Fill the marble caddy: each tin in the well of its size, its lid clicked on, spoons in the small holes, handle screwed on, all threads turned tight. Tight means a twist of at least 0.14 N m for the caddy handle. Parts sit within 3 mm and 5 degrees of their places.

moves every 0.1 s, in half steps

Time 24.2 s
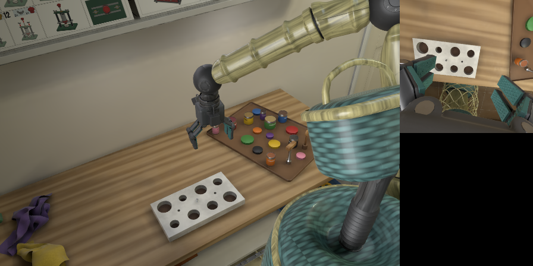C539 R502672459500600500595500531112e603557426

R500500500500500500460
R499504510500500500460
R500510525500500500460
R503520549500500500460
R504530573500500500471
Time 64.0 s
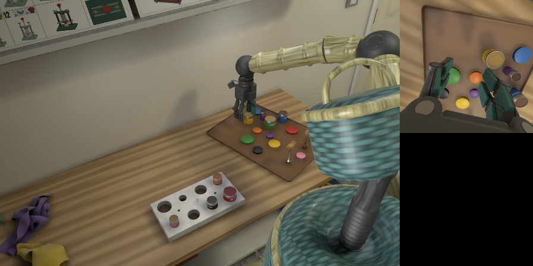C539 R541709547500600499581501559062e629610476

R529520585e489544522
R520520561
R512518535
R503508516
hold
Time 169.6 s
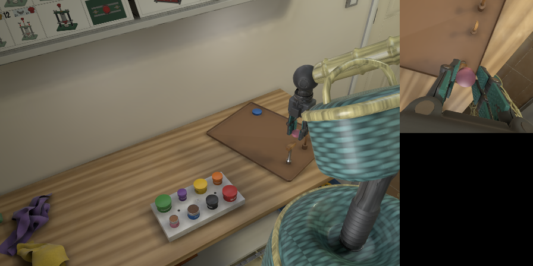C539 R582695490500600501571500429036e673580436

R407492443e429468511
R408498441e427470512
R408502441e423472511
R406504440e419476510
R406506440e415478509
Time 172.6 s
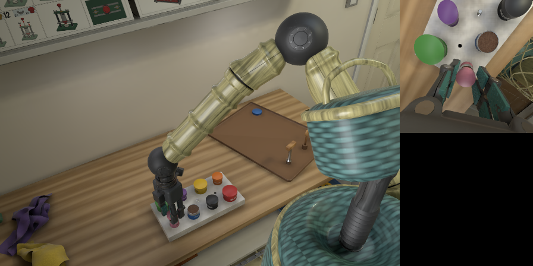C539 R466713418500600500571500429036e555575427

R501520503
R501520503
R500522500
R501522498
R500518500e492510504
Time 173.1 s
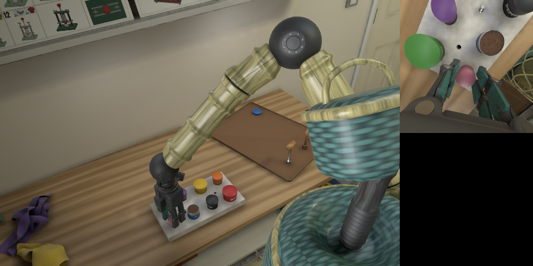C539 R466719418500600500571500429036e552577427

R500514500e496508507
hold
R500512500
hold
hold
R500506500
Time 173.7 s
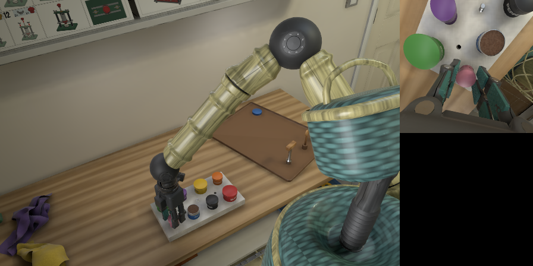C539 R466719418500600500571500429036e552577428

R500502500500500500513
hold
hold
hold
R500494500
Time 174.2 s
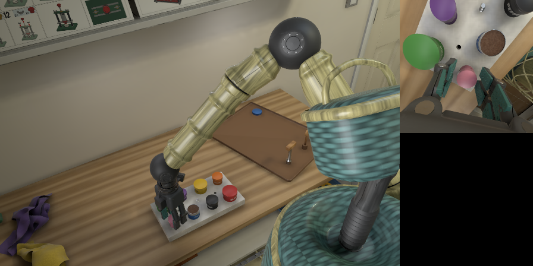C539 R466719418500600500571500429049e552577428

R500478500
R501460503500500500515
R510450516e537482508
R520448536e551484518
R537460562e562488530
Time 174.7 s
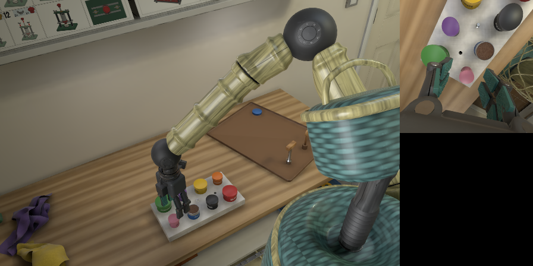C539 R470708424500600500571500429064e560573429

R547474582e564494542
R552486592e565502546
R554492595e564506544
R554496593e562508541
R554498593e559510540
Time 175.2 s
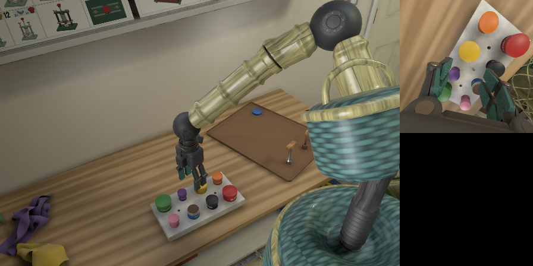C539 R484705449500600499571500429064e579574441

R554500595e557514539
R554502595e555516537
R554504593e554518534
R552504592e552518534
R554506595503500499500e550520533
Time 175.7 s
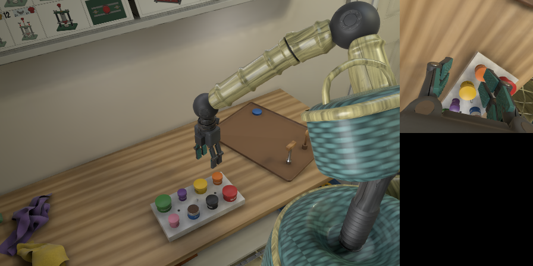C539 R500705476500600499571500429064e595579452

R554508595e549522530
R552508592e547526530
R552506592e545526529
R554510593e541528528
R554510595e540530527
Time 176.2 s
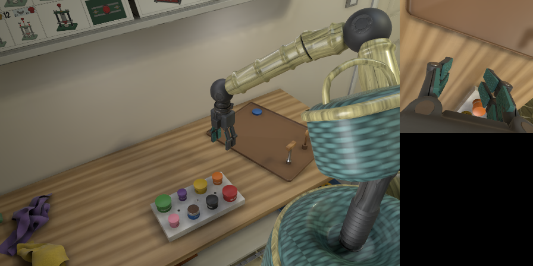C539 R515708502500600499571500429064e608587461

R554510595e538532527
R552510592e534532526
R552512592e532534525
R552512592e530536524
R552514592e526536523
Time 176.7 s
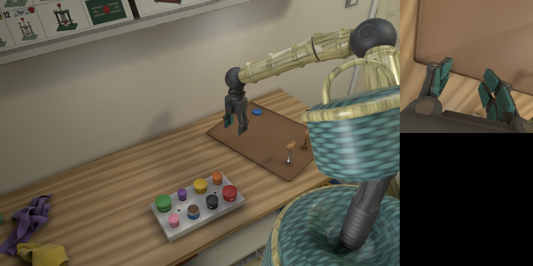C539 R530711528500600499571499429064e618597469

R554514593e524538524
R552514594e520540523
R554514595e515542524
R552516592e514544523
R552516592e509548524
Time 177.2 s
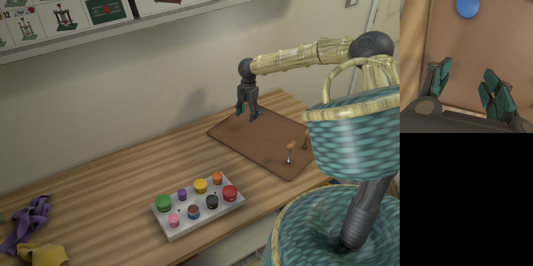C539 R545715554500600499571499429064e624609476

R552518592
R552520592
R548522587
R542522579e495556522
R530520558
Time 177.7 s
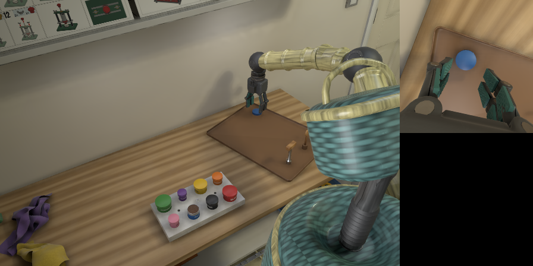C539 R559721577500600499571499429064e623624483

R520518536
R506508514
hold
hold
hold
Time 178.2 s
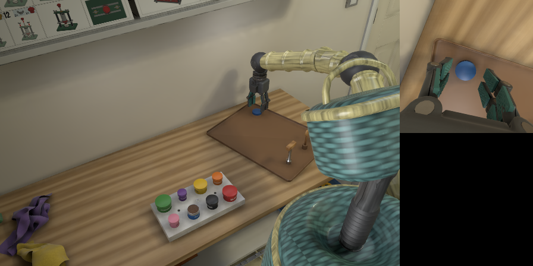C539 R561723581500600500571500429064e622628484

R497518501
R496534501
R497534501
R500524500
R501512498502502501500
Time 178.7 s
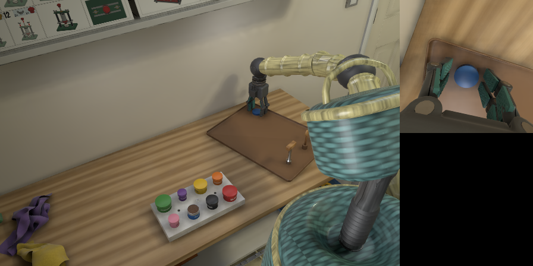C539 R560730581500600500571500429064e621631485

hold
R498498499500500500500
R498498499500500500472
hold
hold
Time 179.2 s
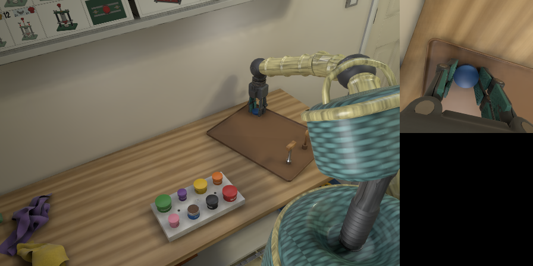C539 R560730581500600501570500429045e621631485

R501500498
hold
hold
hold
R498480499
R496460494
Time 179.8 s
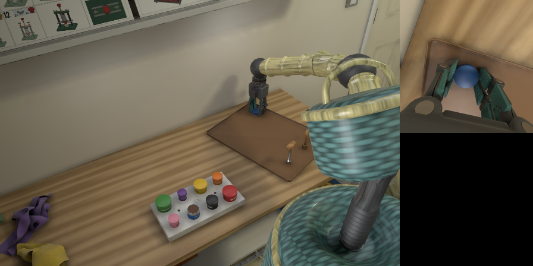C539 R560729581500600501570500429045e621630485

R486448472e513464487
R473448445
R463456425
R456464414
R452474407e508446475
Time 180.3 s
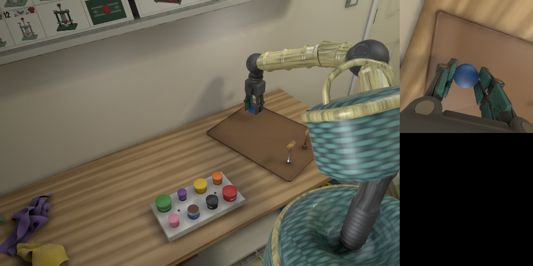C539 R553717566500600501570501429045e624615479

R452478407e507452477
R453482405
R451484404
R451486404
R453488405e490464478
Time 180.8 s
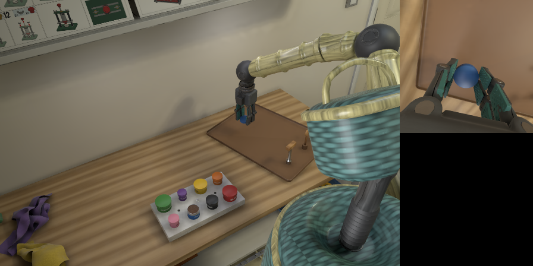C539 R539712540500600501570501429045e623601471

R455490406
R453492405497498501500
R451490404e478466478
R451492404498500499500e474468477
R452494407e470468476
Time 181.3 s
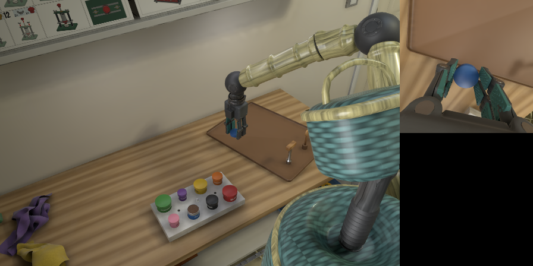C539 R526710514500600501570501429045e618591464

R452496407e468470475
R453494405e466470474
R453494405e462470475
R453496405e458470474
R453498405e456474473
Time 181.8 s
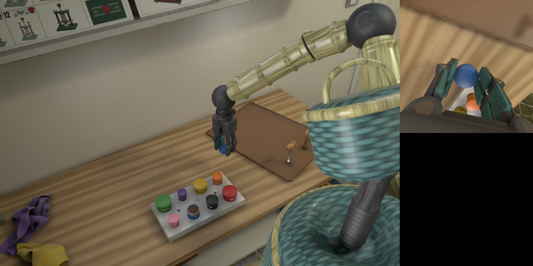C539 R513708487500600501570500429045e607582457

R453498405e455476471
R455498406e453478470
R452500407e451480470
R452500407e448480466
R453500405e446482466
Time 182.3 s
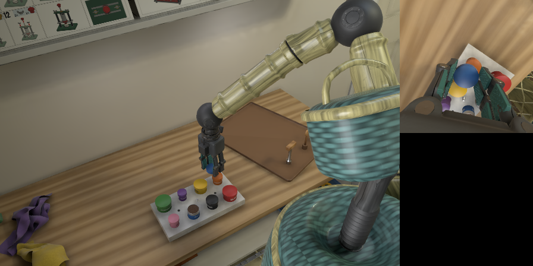C539 R500708461500600501570500429045e593575447

R455502406e446484466
R453504405e445486463
R454506408e443490463
R455508412
R459508419
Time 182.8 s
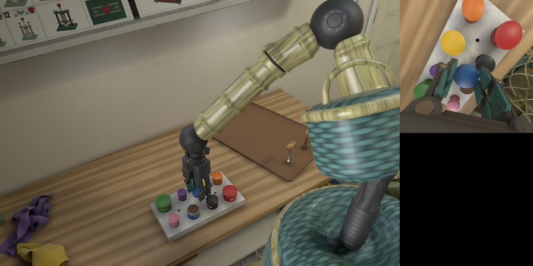C539 R487710436500600501570501429045e576571436

R471512440
R484512465
R494508486
hold
hold
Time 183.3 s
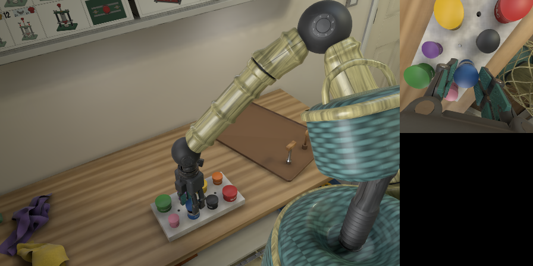C539 R483712427500600501570500429045e569570431

hold
R500508500e499508510
R501516498e493510510
R500520500e488508505
R498520499e487508500
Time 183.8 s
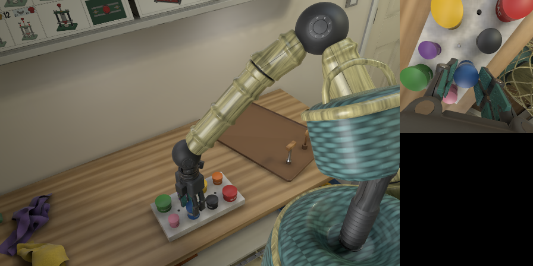C539 R483715427500600500570500429045e568572433

R498520499e487508500
R500520500e487506500
R502518501e489506501
R501514498e491504501
R500514500e491506501
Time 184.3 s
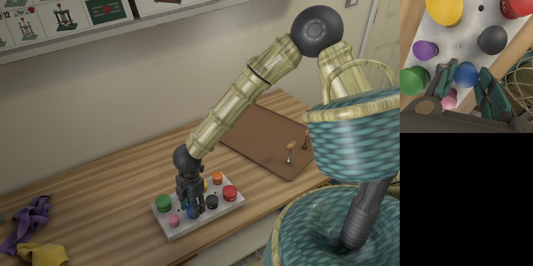C539 R482718426500600501570501429045e565573433

Re492506499
hold
hold
R502508501
R502502501500500500515
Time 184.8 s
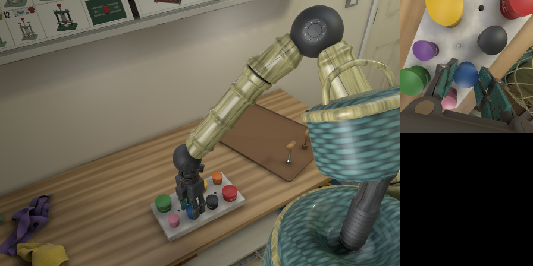C539 R482718426500600500570501429045e565574433

hold
R500502500
hold
R498494499
R500478500
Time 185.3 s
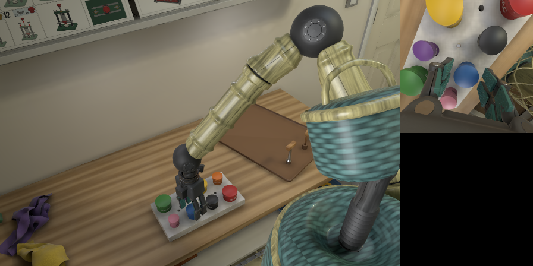C539 R482718427500600500570500429060e565573433

R504462501500500500464
R517448512
R534442524e566478511
R556448541e584482521
R573460555e591484523
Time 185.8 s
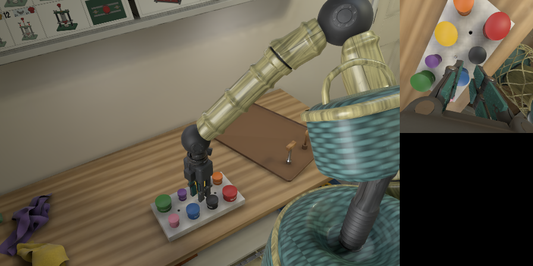C539 R492704433499600500570501429024e580568434

R582472560e594490522
R584478560e594494520
R585484561e593498519
R587486564e591500517
R587490564e590504514
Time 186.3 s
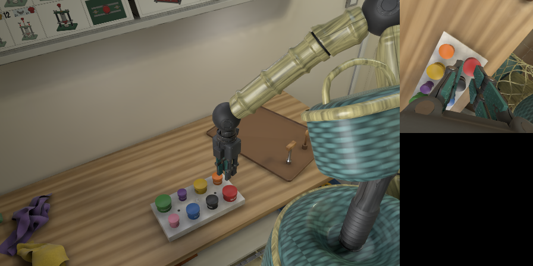C539 R516699450499600500570501429024e607566440

R587490564e589506512
R587492564e587510509
R587494564e586512507
R587494564e585514504
R587494564e584516502
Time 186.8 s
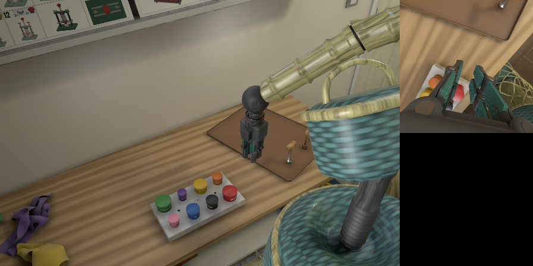C539 R540696468499600500570500429024e633569442

R587498564501502498500e582520501
R587498564e578522498
R586498565e577524497
R587498564e575526497
R587500564e571526495
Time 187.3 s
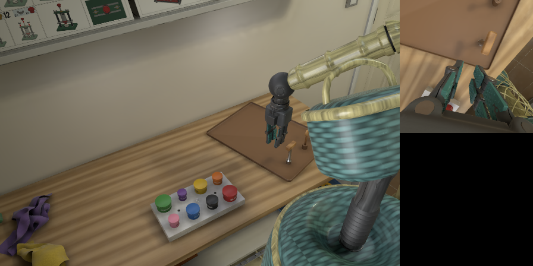C539 R564696485499600499570500428024e657576442

R586502565e567528494
R586504565e563530493
R587504564e559530494
R587504564e557530493
R585508563e552530496
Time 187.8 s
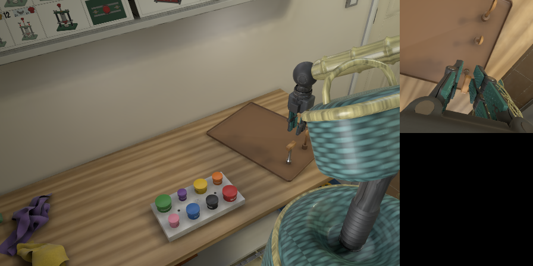C539 R588697502499600499570500428024e675585440

R583510562e545530496
R574512557e537528497
R554514541e525522502
R532514525e512512502
R515508513e502504501
